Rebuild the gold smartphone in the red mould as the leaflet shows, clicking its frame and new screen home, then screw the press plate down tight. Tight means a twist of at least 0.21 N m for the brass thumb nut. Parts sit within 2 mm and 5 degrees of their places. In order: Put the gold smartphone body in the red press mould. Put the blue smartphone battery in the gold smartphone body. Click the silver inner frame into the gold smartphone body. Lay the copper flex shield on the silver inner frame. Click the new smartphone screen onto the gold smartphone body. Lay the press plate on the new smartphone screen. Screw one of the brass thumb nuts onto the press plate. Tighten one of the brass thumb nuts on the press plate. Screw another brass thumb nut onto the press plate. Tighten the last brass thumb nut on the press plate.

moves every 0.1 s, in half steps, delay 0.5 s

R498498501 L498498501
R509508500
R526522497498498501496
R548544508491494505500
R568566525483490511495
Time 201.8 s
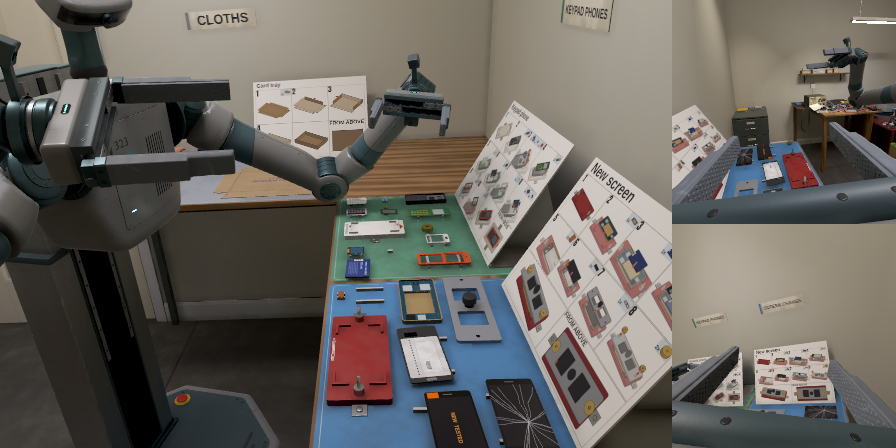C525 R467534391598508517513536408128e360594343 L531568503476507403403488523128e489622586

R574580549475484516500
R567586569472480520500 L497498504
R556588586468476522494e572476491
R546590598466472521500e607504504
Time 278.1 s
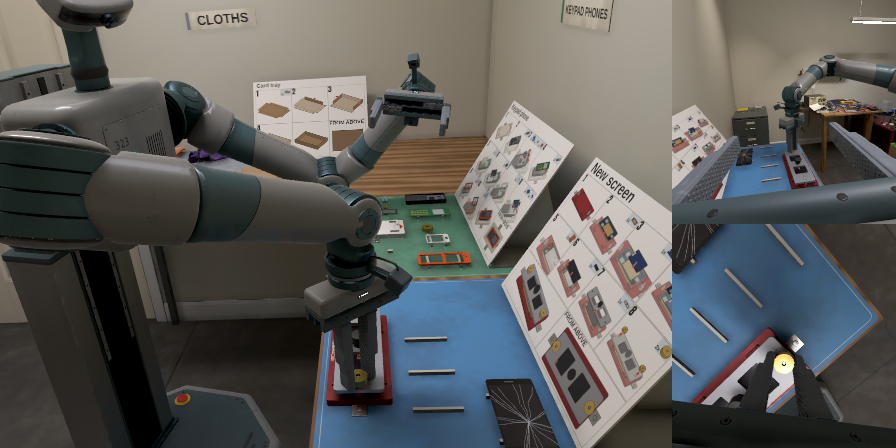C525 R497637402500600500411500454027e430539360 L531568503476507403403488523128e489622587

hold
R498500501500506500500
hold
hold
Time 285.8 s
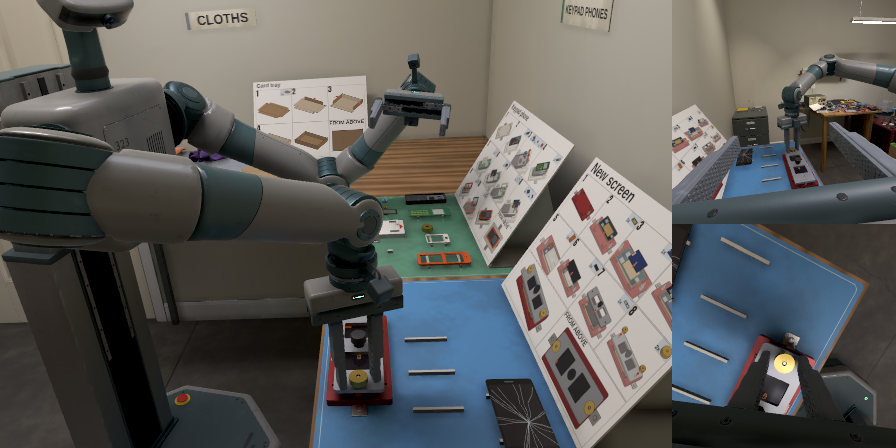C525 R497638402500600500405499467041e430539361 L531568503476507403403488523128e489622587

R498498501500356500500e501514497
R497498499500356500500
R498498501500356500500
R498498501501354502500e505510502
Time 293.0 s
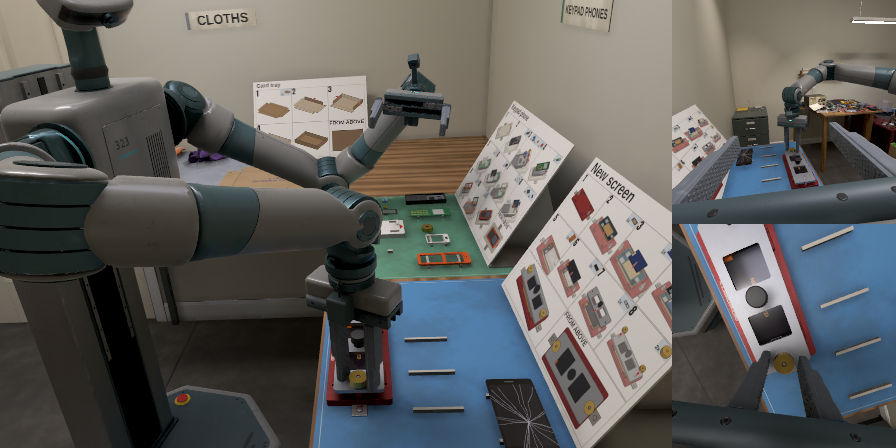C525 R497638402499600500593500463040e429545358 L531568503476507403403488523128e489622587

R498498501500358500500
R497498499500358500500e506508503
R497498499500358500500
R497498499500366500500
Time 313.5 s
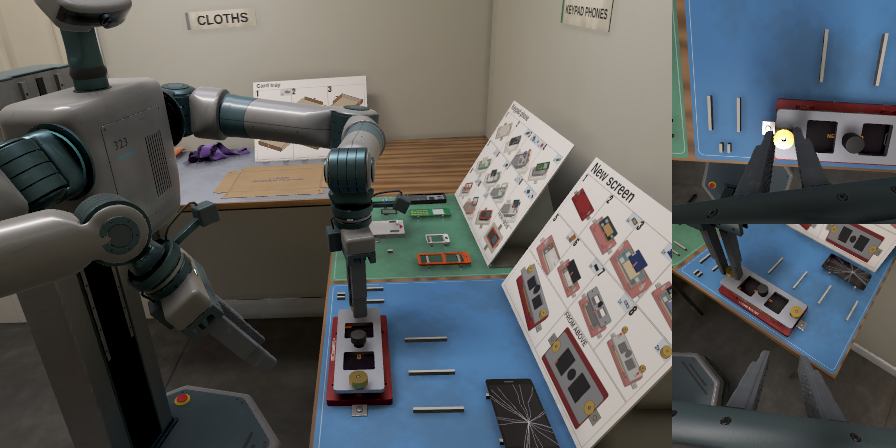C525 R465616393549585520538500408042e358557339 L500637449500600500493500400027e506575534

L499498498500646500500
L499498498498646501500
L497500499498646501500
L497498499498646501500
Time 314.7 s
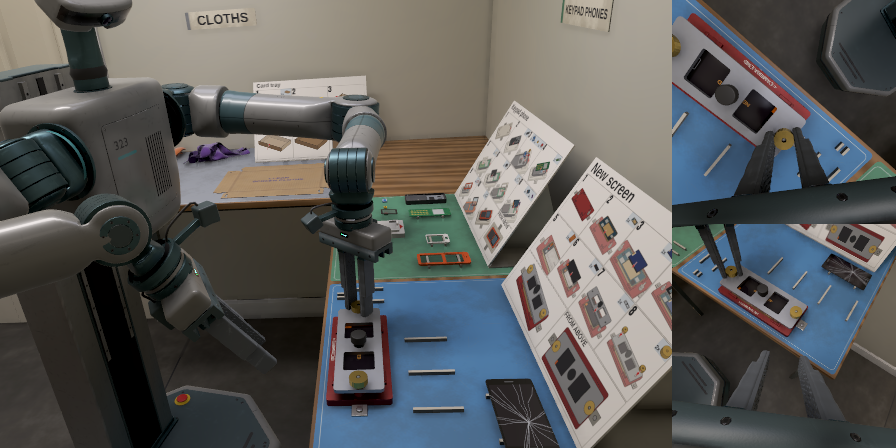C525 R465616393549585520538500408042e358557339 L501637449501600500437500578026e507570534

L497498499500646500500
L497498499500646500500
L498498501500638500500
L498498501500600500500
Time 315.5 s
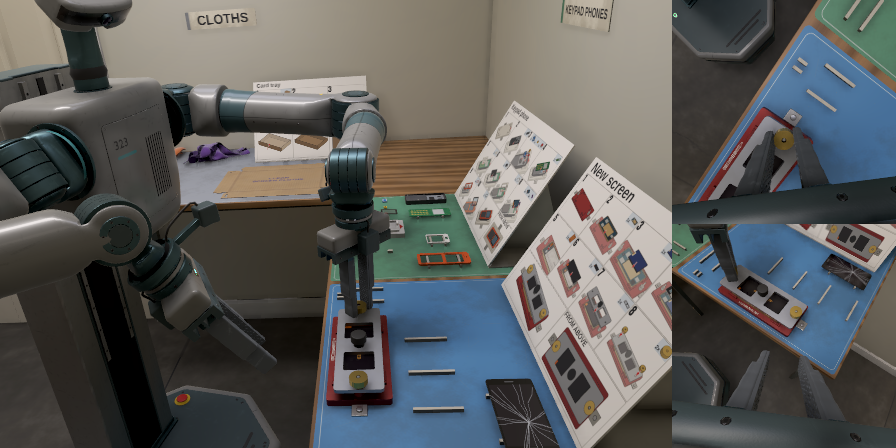C525 R465616393549585520538500408042e358557339 L501637449500600500583500556026e507568534

hold
hold
L498498501500454500515
L498498501500408500514
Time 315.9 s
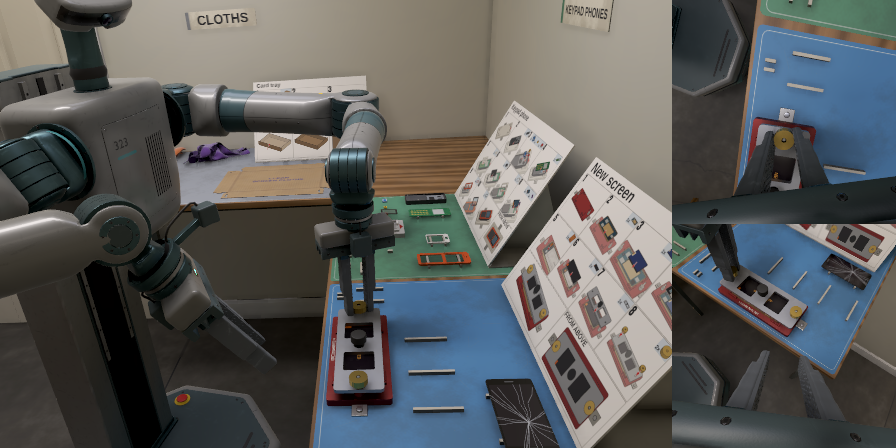C525 R465616393549585520538500408042e358557339 L501637449500600500597500525026e507567534

L498500501500370500500
L499498503499358498500
L499498503499356498500
L499498503499356498500
L497498504498354501500
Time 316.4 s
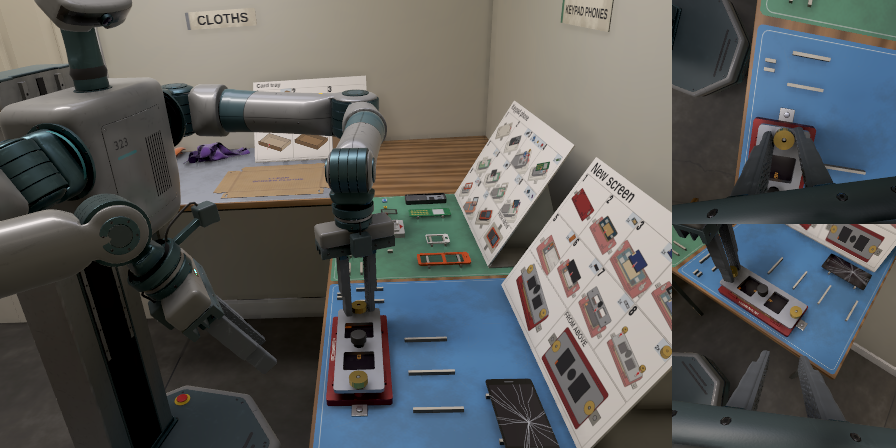C525 R465616393549585520538500408042e358557339 L501637449500600500596500529042e507567534

L496498502498354501500
L497498504498354501500
L499500503500354500500
L499498503500354500500
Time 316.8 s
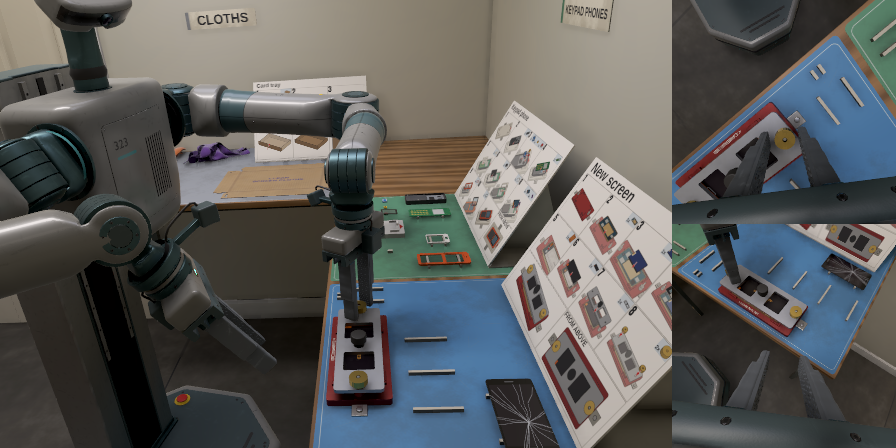C525 R465616393549585520538500408042e358557339 L501637449501600500549499587040e507568534

L498498501500354500500
L498498501499354498500
L498498501499356498500
L499498503499356498500
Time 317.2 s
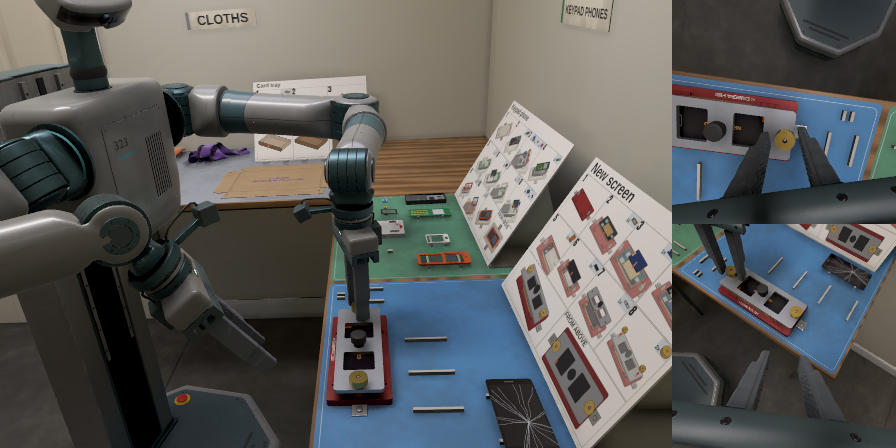C525 R465616393549585520538500408042e358557339 L501637449500600500468500595040e507569534

L499498503500356500500
L499498503500354500500
L499498503500354500500
L498498501499354498500
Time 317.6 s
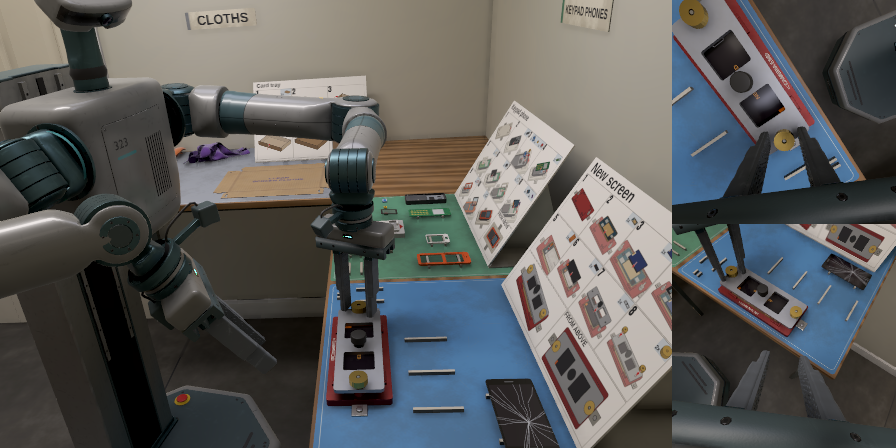C525 R465616393549585520538500408042e358557339 L501638449500600500408500540040e506570534

L496498502499354498500
L497498504499354498500
L499498503499354498500
L499498503500354500500
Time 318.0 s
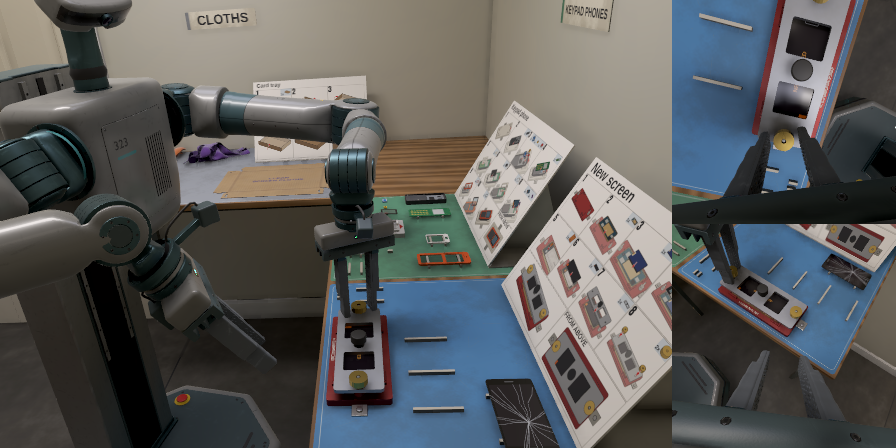C525 R465616393549585520538500408042e358557339 L501637449500600501413500450040e506572533

L499498503500354500500
L498498501500356500500
L499500503499364498500e495524496
L499498503499402498500
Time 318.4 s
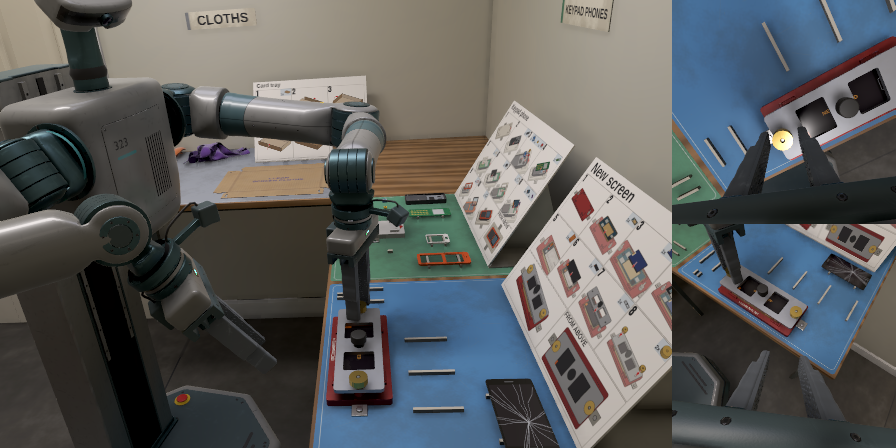C525 R465616393549585520538500408042e358557339 L501638449500600500469500405040e506574533

L499498503500454500477
L497498504500526500500
L498498501500586500500
L498498501500624500500
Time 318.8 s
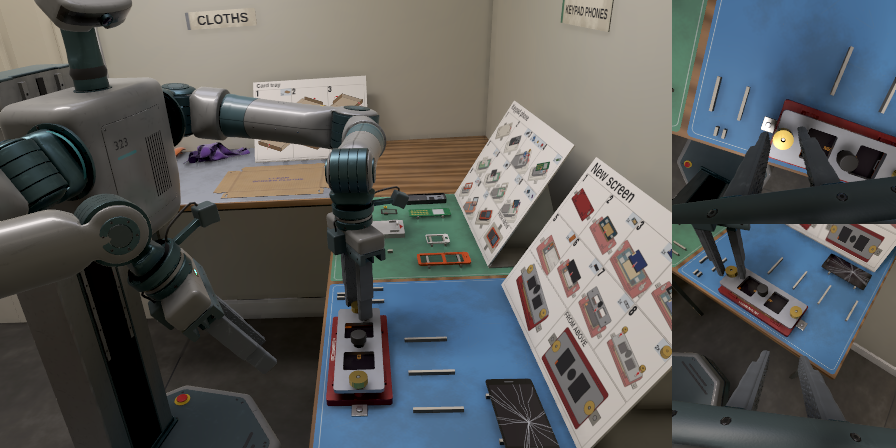C525 R465616393549585520538500408042e358557339 L501637449500600500550500413040e506576533

L498498501500640500500
L498498501500646500500
L500498500500646500500
L500498500500646500500
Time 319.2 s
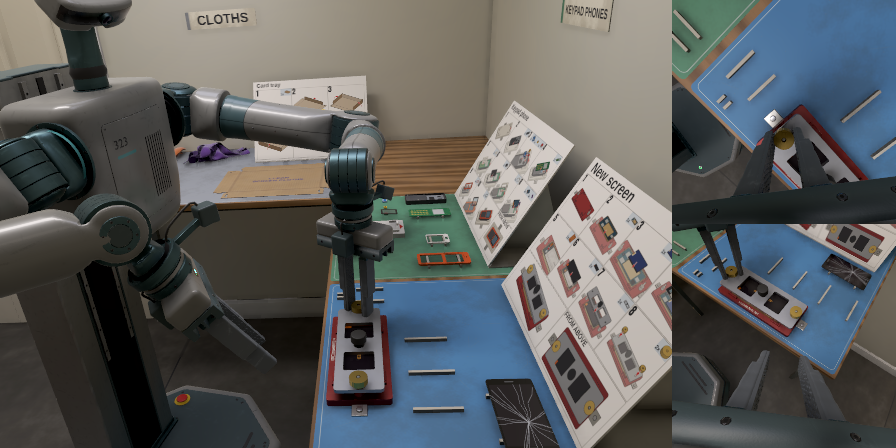C525 R465616393549585520538500408042e358556339 L501638449500600500573500432027e506577533

L500498500500646500500
L500498500500646500500
L500498500500646500500
L500498500500646500500
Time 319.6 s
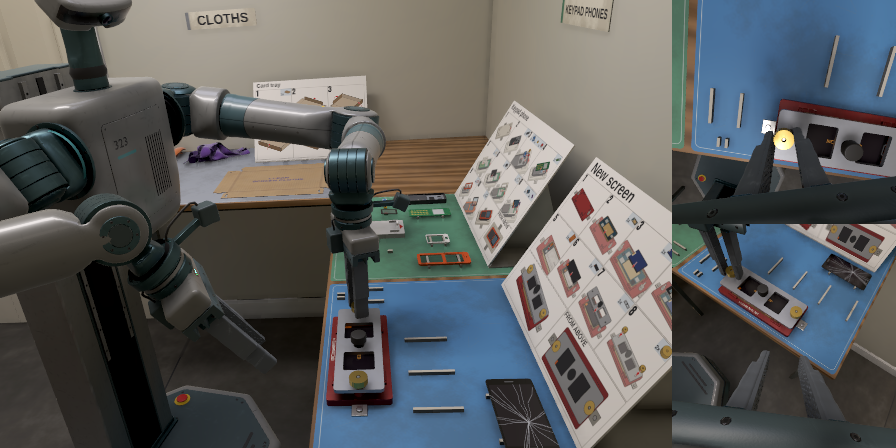C525 R465616393549585520538500408042e358556339 L501638449500600500514500401027e506575534

L499498498500646500500
L499498498500646500500
L499498498500646500500
L497498499498646501500
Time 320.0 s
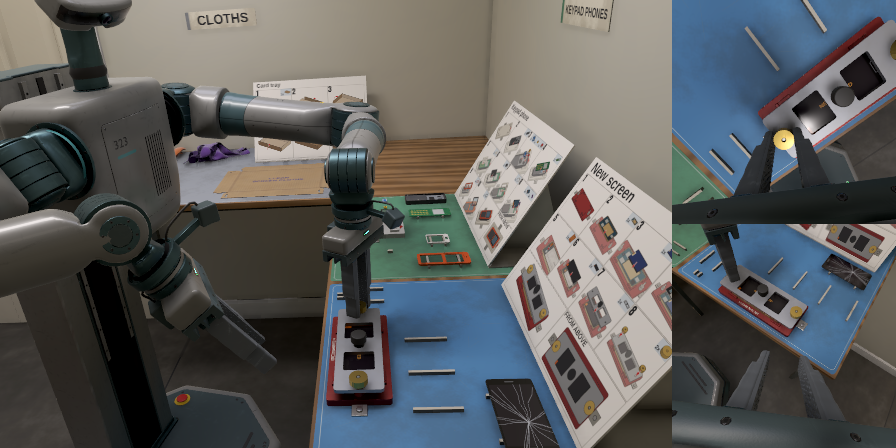C525 R465616393549585520538500408042e358556339 L501638449500600500436500423027e506573534

L497498499498646501500
L497498499498646501500
L497498499500646500500
L497498499500646500500
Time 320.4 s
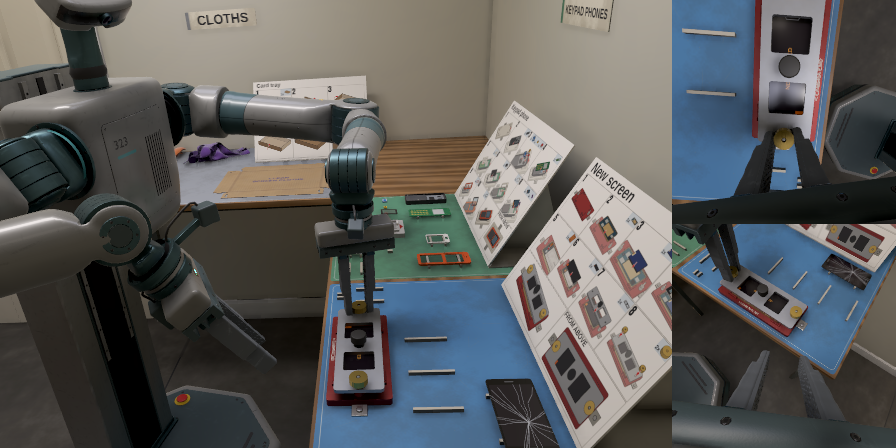C525 R465616393549585520538500408042e358556339 L501638449500600501400500495027e506571534

L497498499500646500500
L497498499500646500500
L497498499501646502500
L496498500501646502500
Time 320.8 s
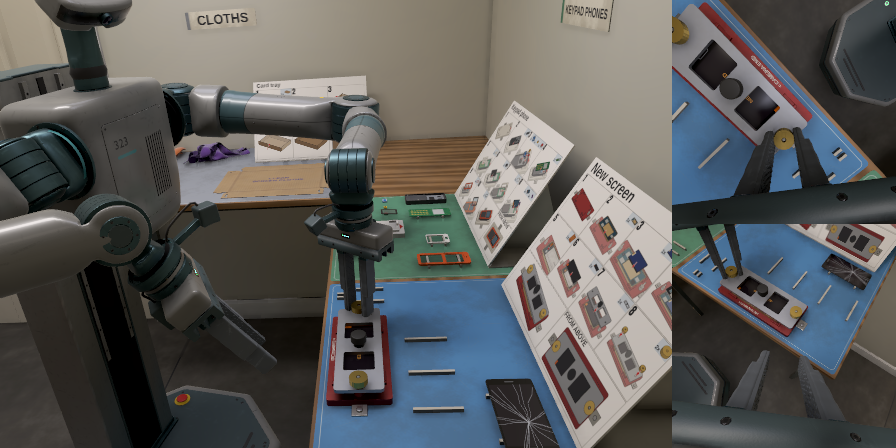C525 R465616393549585520538500408042e358556339 L501638449501600500429500571027e507570534

L496498500500646500500
L496498500500646500500
L496498502500638500500
L496498502500598500500
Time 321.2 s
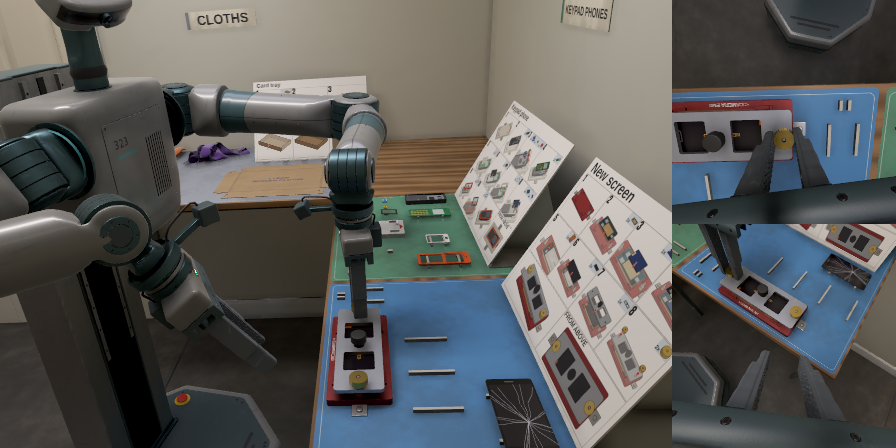C525 R465616393549585520538500408042e358556339 L501638449501600500505500600027e507568534

L498498501500554500500
hold
hold
hold
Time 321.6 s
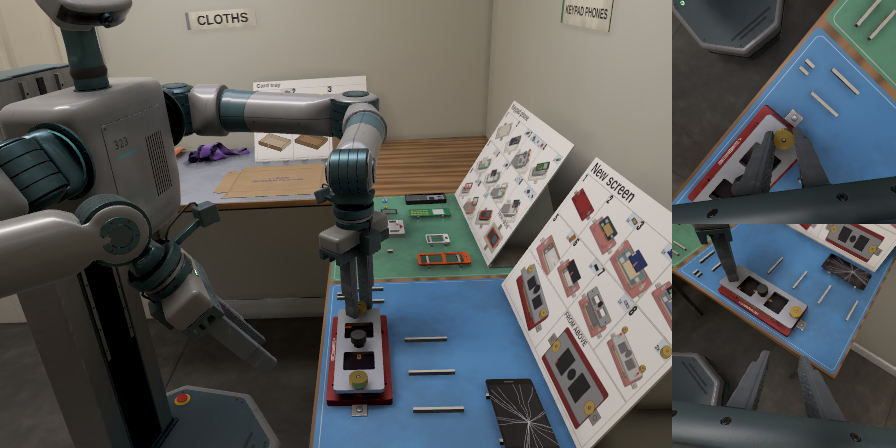C525 R465616393549585520538500408042e358556339 L501638449500600500577500564027e507568534

hold
L498498501500454500514
L498498501500408500513
L498498501500372500500
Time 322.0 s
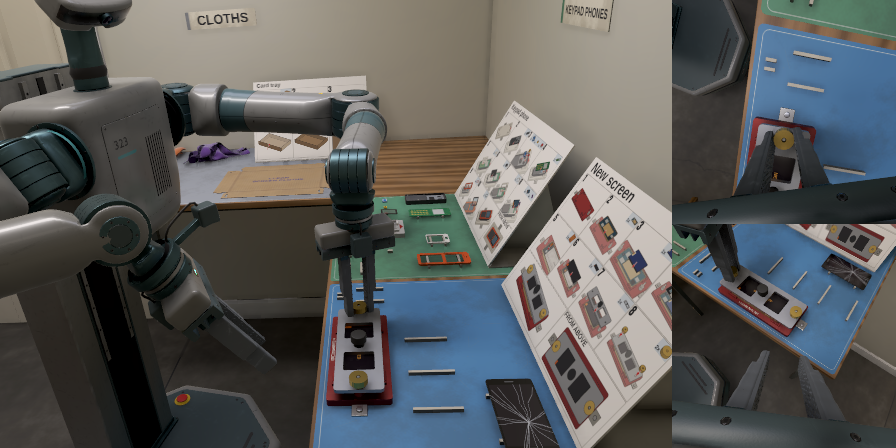C525 R465616393549585520538500408042e358556339 L501638449500600500597500525027e507567534

L498498501500358500500
L496498502499354498500
L497498504499354498500
L497498504500354500500
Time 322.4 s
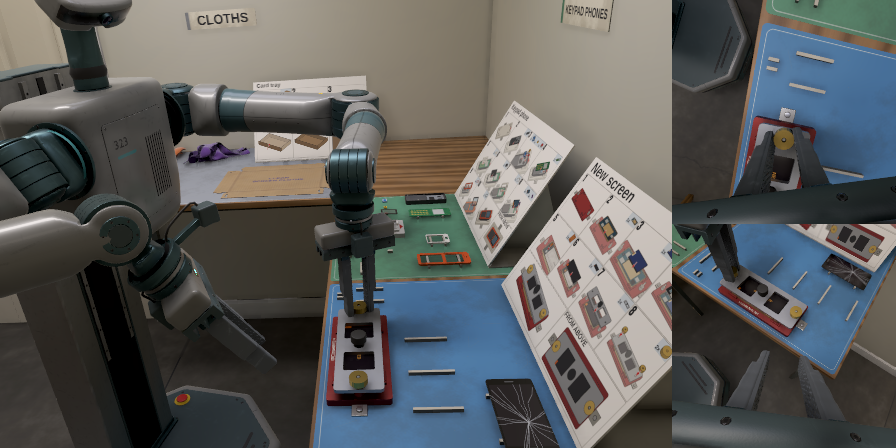C525 R465616393549585520538500408042e358556339 L501638449500600500590500544027e507567534

L499500503498354501500
L499500503498354501500
L499500503500354500500
L499498503500356500500
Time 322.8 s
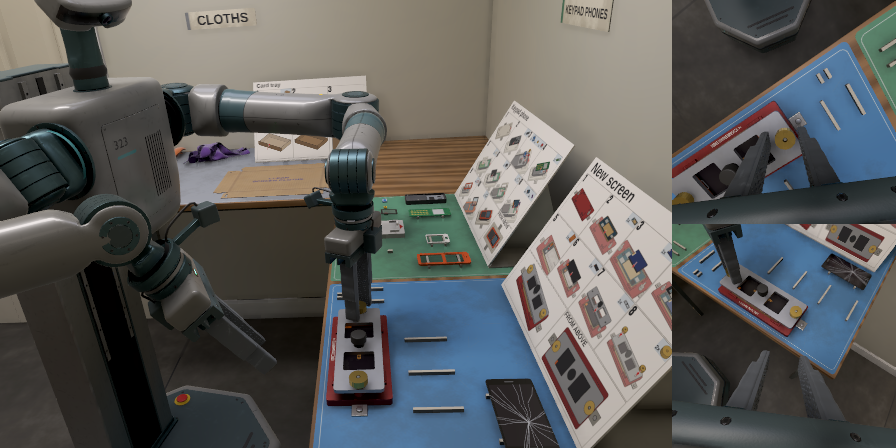C525 R465616393549585520538500408042e358556339 L501638449500600500539500592040e507568534

L498498501500356500500
L498496501499354498500
L498498501499354498500
L499498503499354498500
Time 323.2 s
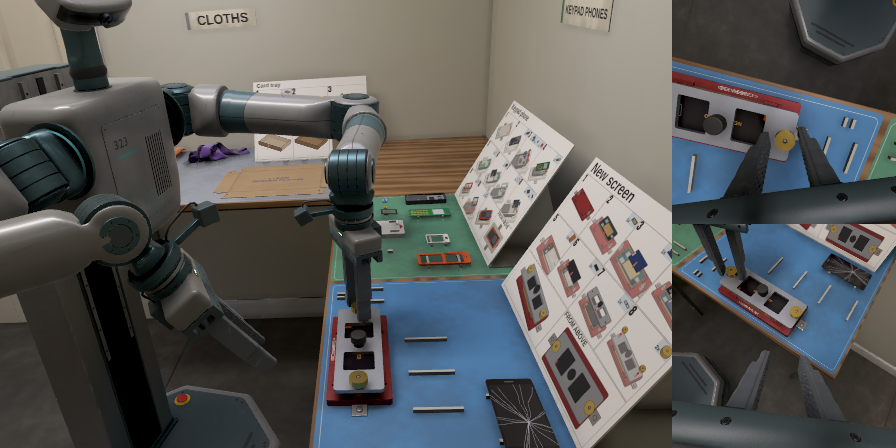C525 R465616393549585520538500408042e358556339 L501638449500600500449500586040e507569534

L499498503500354500500
L499498503500354500500
L499498503500354500500
L496498502499356498500
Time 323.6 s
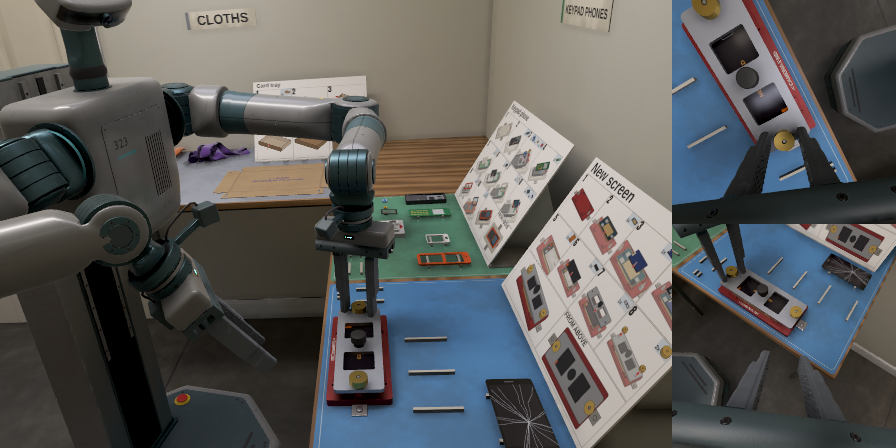C525 R465616393549585520538500408042e358556339 L501638449500600500402500520040e506571534

L496498502499356498500
L499498503499356498500
L499498503499354498500
L499498503500354500500
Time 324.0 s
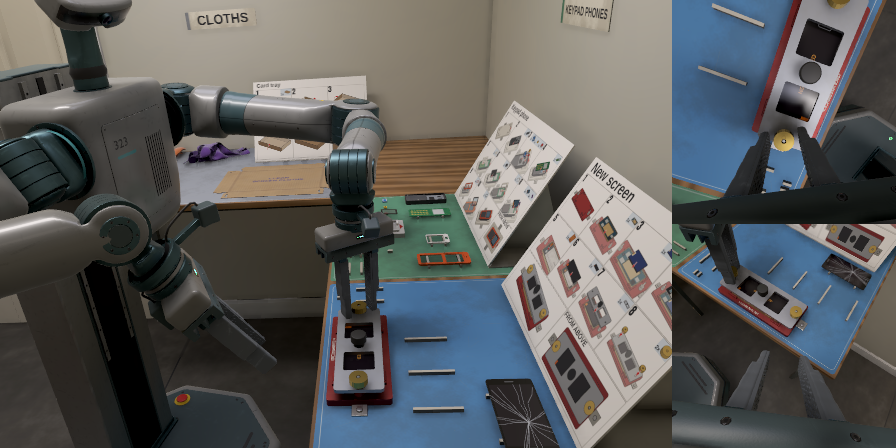C525 R465616393549585520538500408042e358556339 L501638449500600501419500441040e506572533

L499498503500354500500
L498498501500354500500
L499498503500362500500
L499498503499402498500
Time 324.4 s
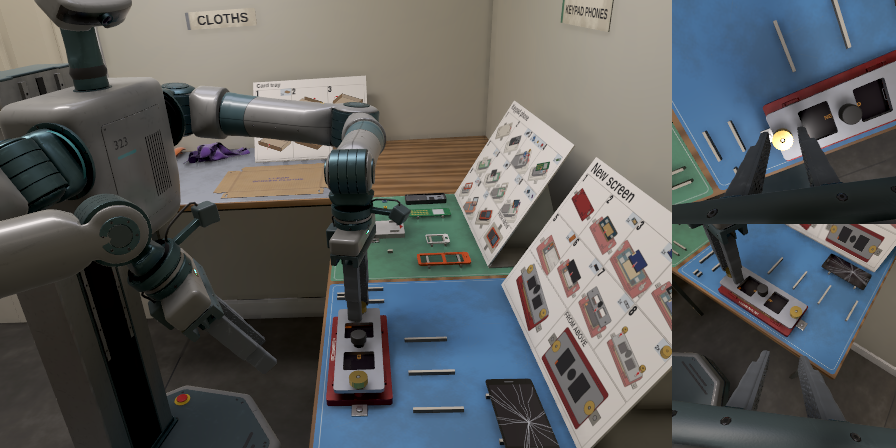C525 R465616393549585520538500408042e358556339 L501638449500600500479500402040e506574533

L499498503499454498478
L497498504500528500500
L498498501500586500500
L498498501500624500500
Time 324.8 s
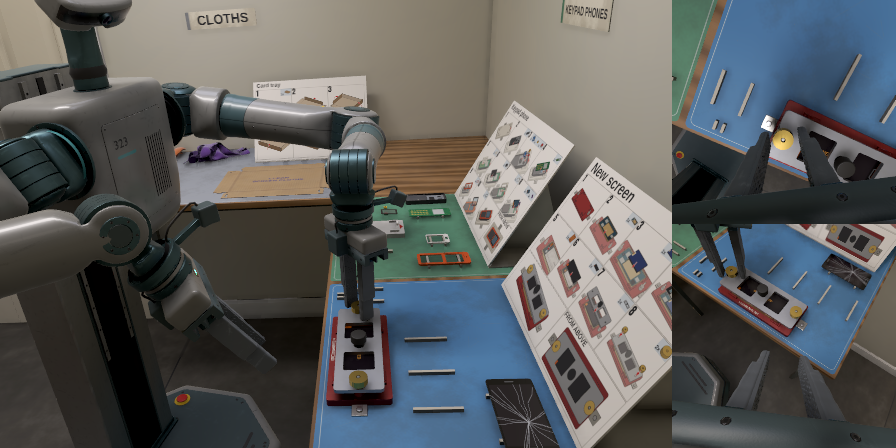C525 R465616393549585520538500408042e358556339 L501638449500600500558500419040e506576533

L498498501500640500500
L498498501500644500500
L500498500500646500500
L500498500500646500500
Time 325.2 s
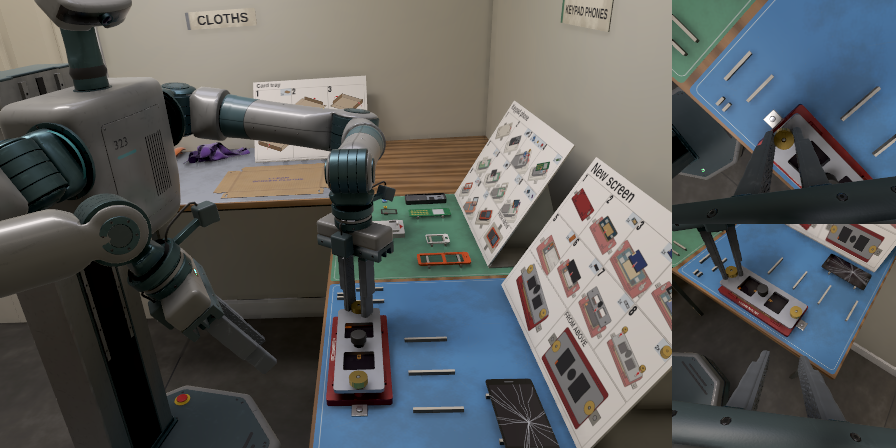C525 R465616393549585520538500408042e358556339 L501638449500600500573500432027e506577533

L500498500500646500500
L500498500500646500500
L500498500500644500500
L500498500500644500500
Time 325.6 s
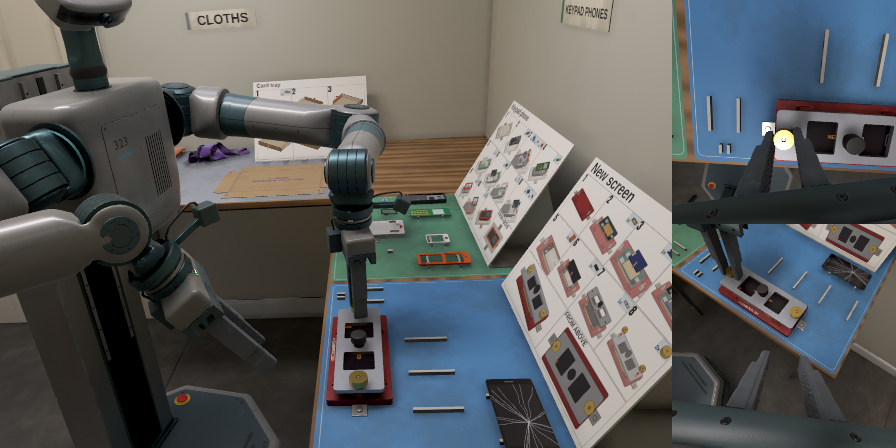C525 R465616393549585520538500408042e358556339 L501638449500600500504500400027e506575534

L499498498500646500500
L499498498500646500500
L499498498500646500500
L497498499498646501500
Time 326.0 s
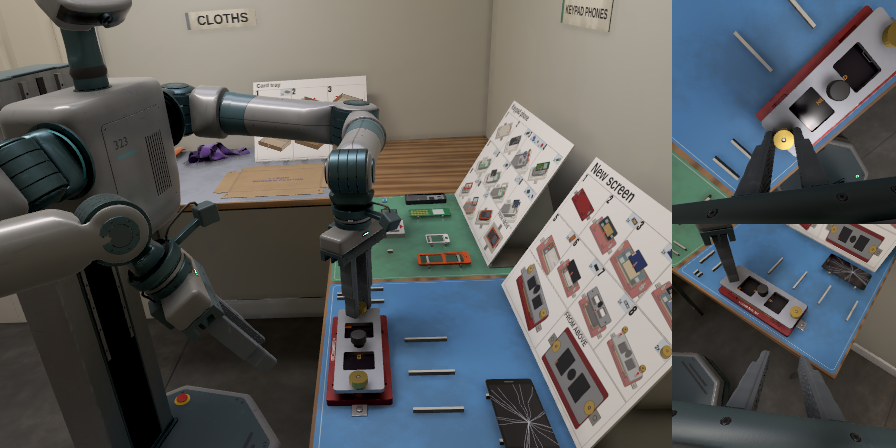C525 R465616393549585520538500408042e358556339 L501638449500600500428500430027e506573534

L497498499498646501500
L497498499498646501500
L497498499500646500500
L497498499500646500500
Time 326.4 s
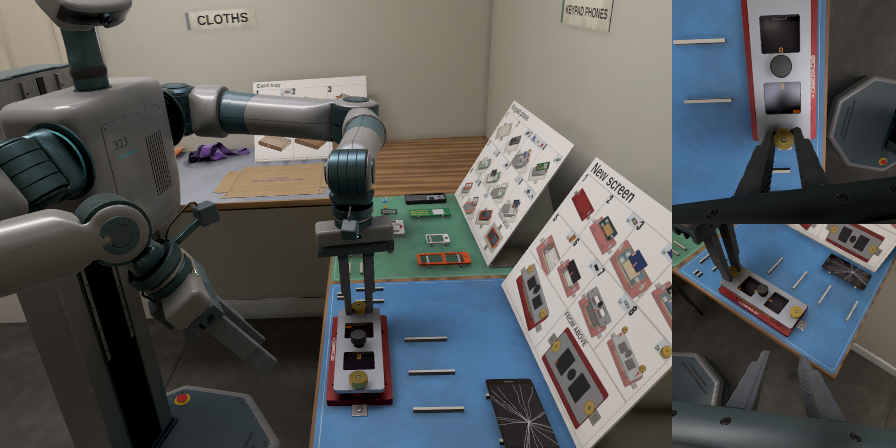C525 R465616393549585520538500408042e358556339 L501638449500600501400500506026e506571534

L497498499501646502500
L497498499501644502500
L496498500501644502500
L496498500500646500500
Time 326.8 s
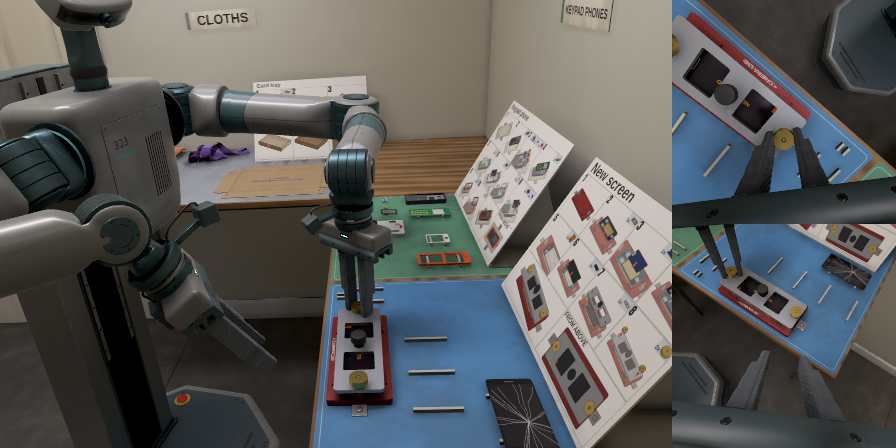C525 R465616393549585520538500408042e358556339 L501638449501600500446500584026e507569534

L496498500500646500500
L496498500500646500500
L496498502500638500500
L496498502500600500500
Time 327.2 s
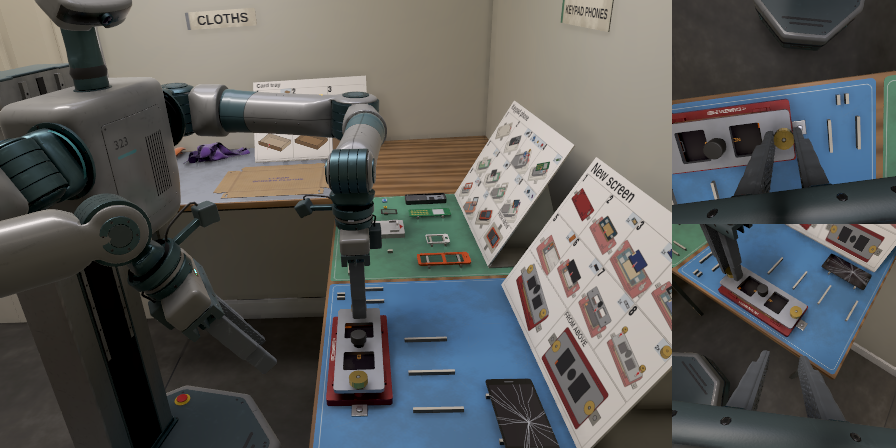C525 R465616393549585520538500408042e358556339 L501638449500600500515500599026e507568534

hold
hold
L498498501500506500500
hold
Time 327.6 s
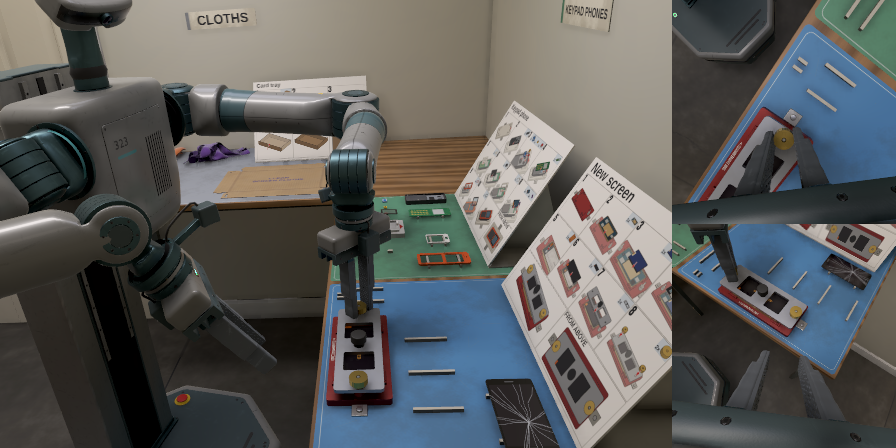C525 R465616393549585520538500408042e358556339 L501638449500600500588500547026e507567534

hold
hold
L498498501500454500514
L498498501500408500500
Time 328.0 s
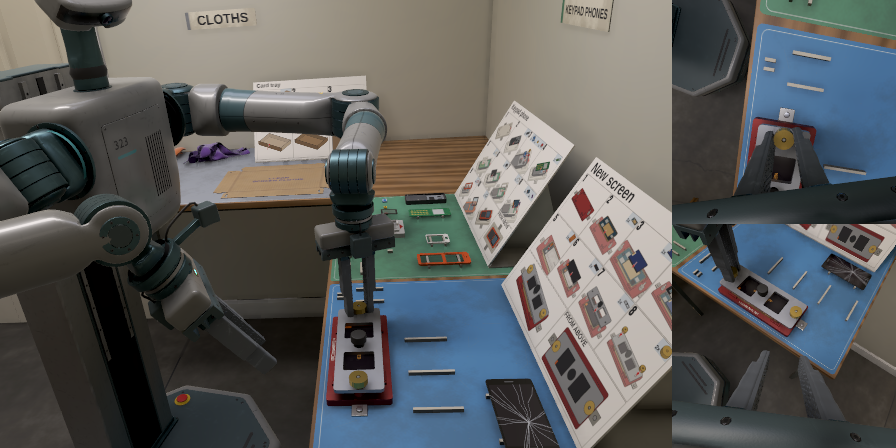C525 R465616393549585520538500408042e358556339 L501638449500600500597500525026e507567534

L498498501500374500500
L499498503500362500500
L499498503500360500500
L499498503499358498500
L497498504499358498500
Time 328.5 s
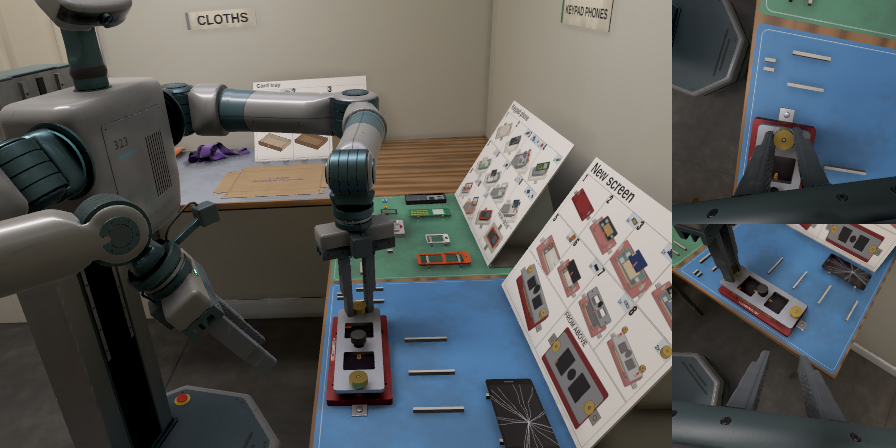C525 R465616393549585520538500408042e358556339 L501638449500600500596500529035e507567534

L496498502497358499500
L497498504498358501500
L499500503498358501500
L499500503500356500500
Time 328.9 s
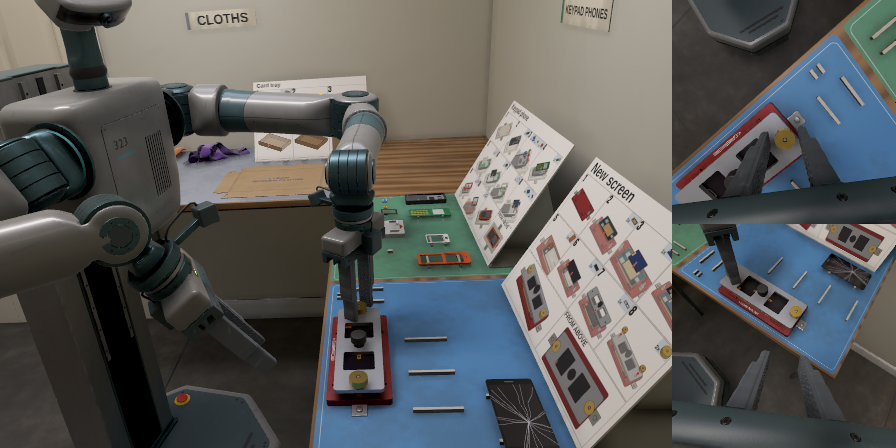C525 R465616393549585520538500408042e358556339 L501638449500600500550500586040e507568534

L499498503500356500500
L498498501500358500500
L499498503499358498500
L499498503499358498500
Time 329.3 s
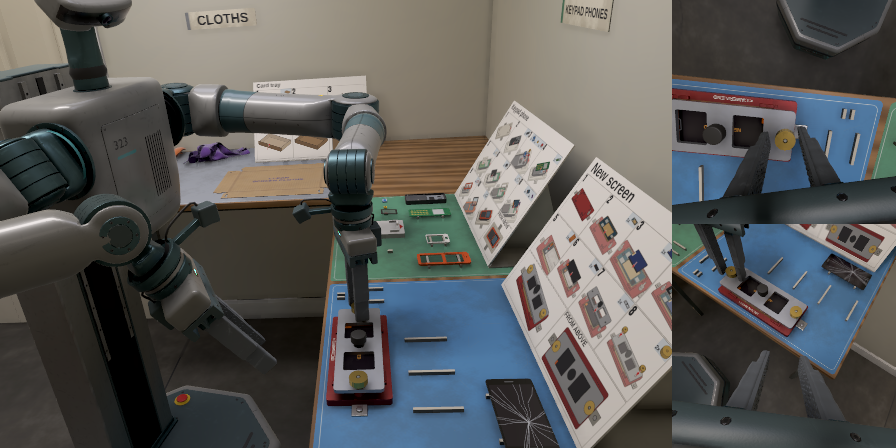C525 R465616393549585520538500408042e358556339 L501638449501600500472500596040e507569534

L499498503499358498500
L498498501498358501500
L498498501498358501500
L499498503500358500500
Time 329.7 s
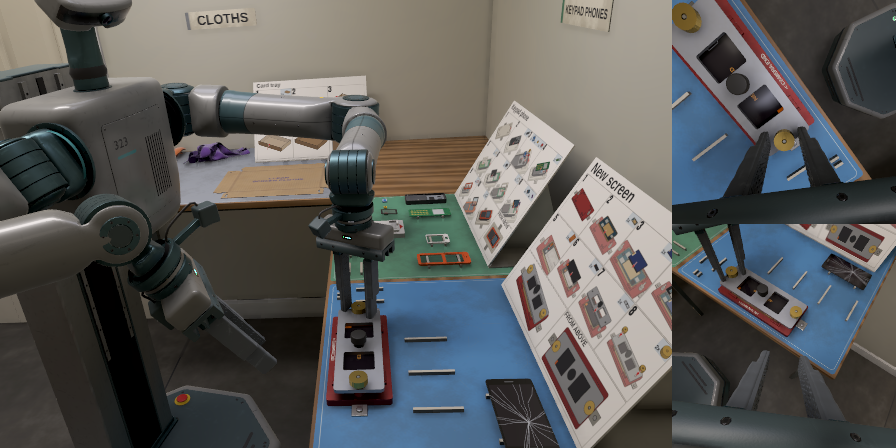C525 R465616393549585520538500408042e358556339 L501638449500600500406500535040e506570534

L497498504500358500500
L497498504500358500500
L498498501499356498500
L499498503499356498500
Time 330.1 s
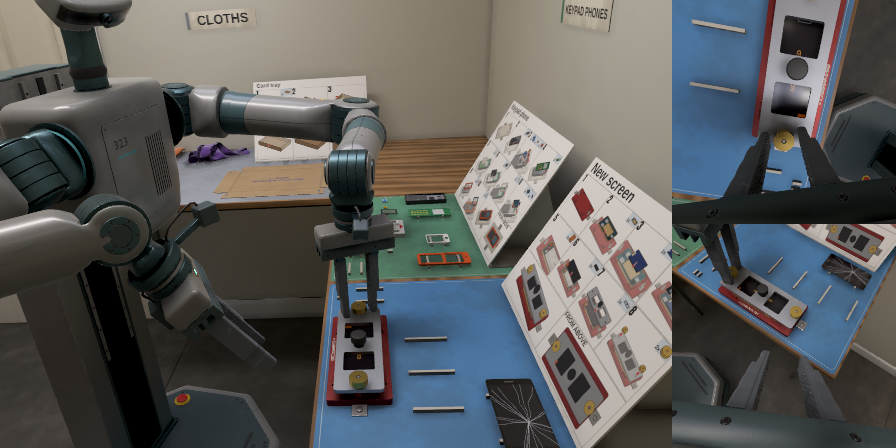C525 R465616393549585520538500408042e358556339 L501638449500600500406500466040e506571534

L499498503500358500500
L499498503500358500500
L499498503500366500500
L498498501500404500500
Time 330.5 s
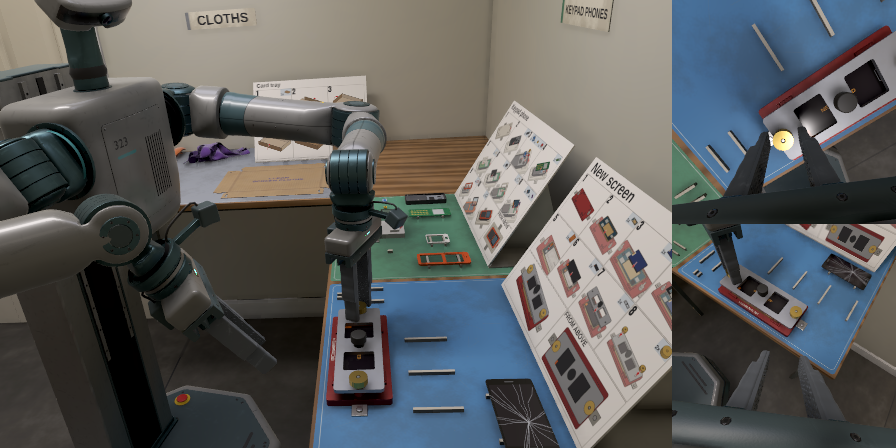C525 R465616393549585520538500408042e358556339 L501638449500600500461500408040e506573534

L498498501500456500477
L498498501500528500500
L499498503500586500500
L499498503500624500500
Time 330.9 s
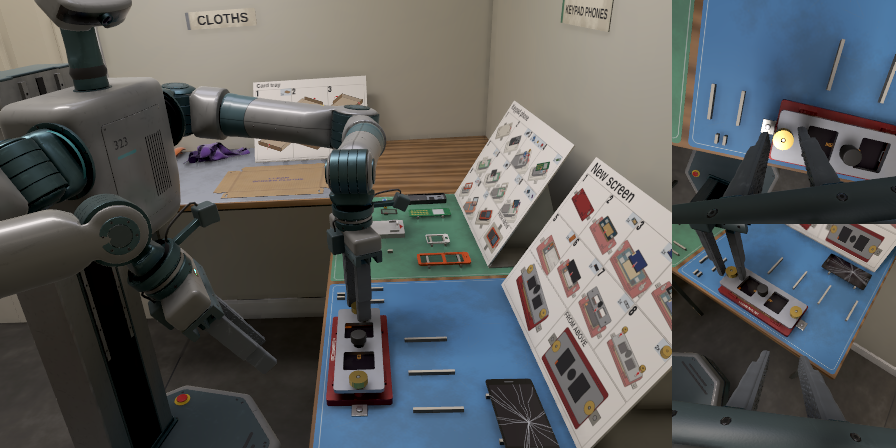C525 R465616393549585520538500408042e358556339 L501638449500600500549500413040e506576534

L500498500500640500500
L500498500500644500500
L500498500500646500500
L500498500500646500500
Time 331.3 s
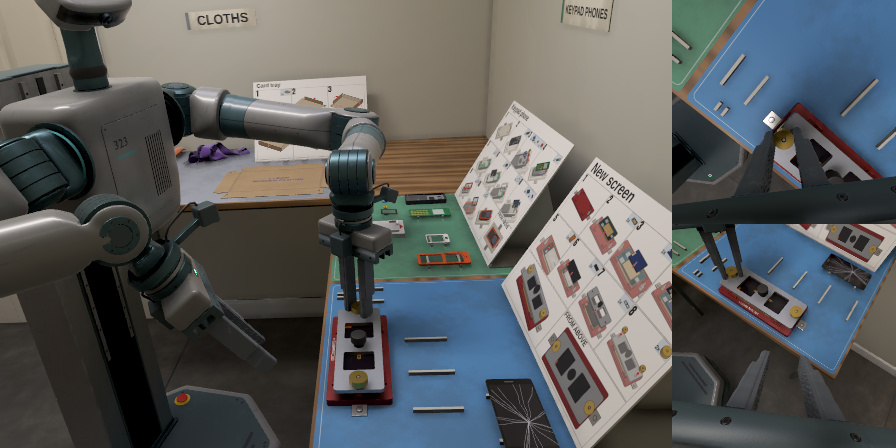C525 R465616393549585520538500408042e358556339 L501638449500600500569500428026e506576534

L500498500500648500500
L500498500500648500500
L500498500500646500500
L499498498498646501500
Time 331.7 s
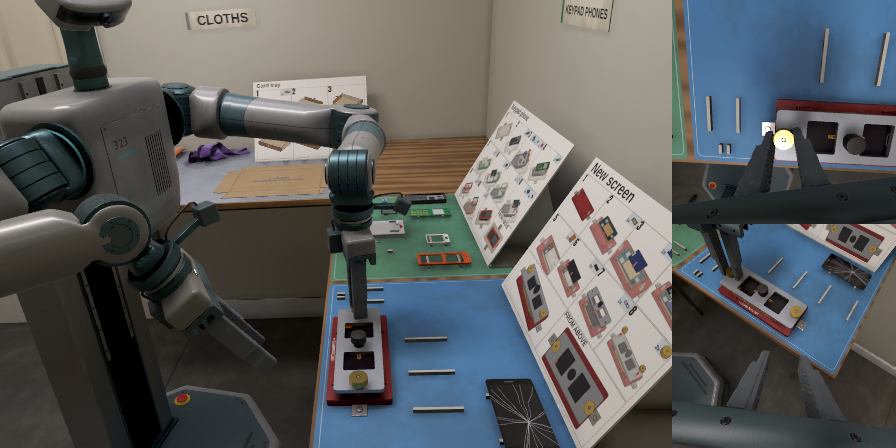C525 R465616393549585520538500408042e358556339 L501638449500600500504500400026e506574534

L499498498498646501500
L499498498498648501500
L499498498498648501500
L499498498498648501500
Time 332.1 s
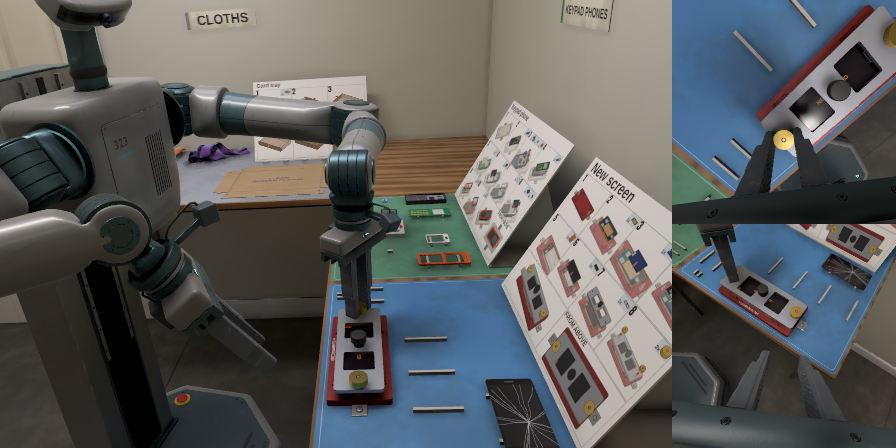C525 R465616393549585520538500408042e358556339 L501638449500600501429501430026e506572534

L497498499500646500500
L496498497500646500500
L496498497501646502500
L497498499501648502500
